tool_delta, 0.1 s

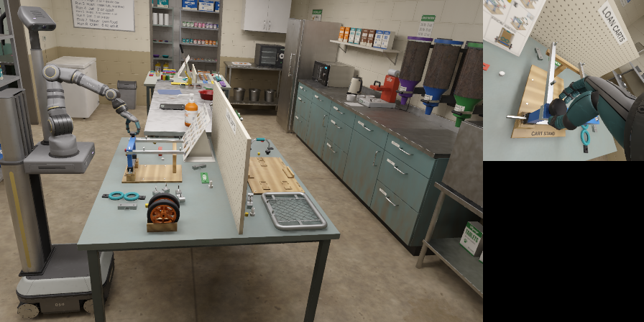R -540 617 1784, -1 100 0, 94 1 -34, 39, tips 13 14 105, 18 65 105, 3 65 105. Base. Camera 831, 3 38 92, 100 -8 0

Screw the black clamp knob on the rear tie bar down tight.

R500500503500498433501t500500500i500499500m500501500
